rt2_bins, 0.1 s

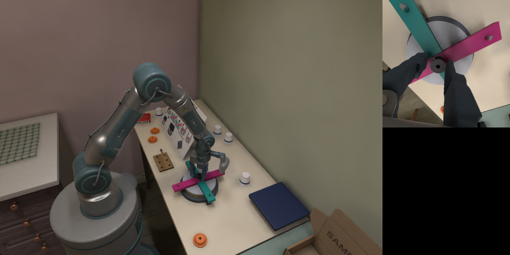R 484 129 86, 0 0 -100, 86 -50 0, 41. Base. Camera 296 -671 1022, 13 78 -61, 99 -16 0

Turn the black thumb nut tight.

0 128 131 127 128 128 168 140 128 128 128
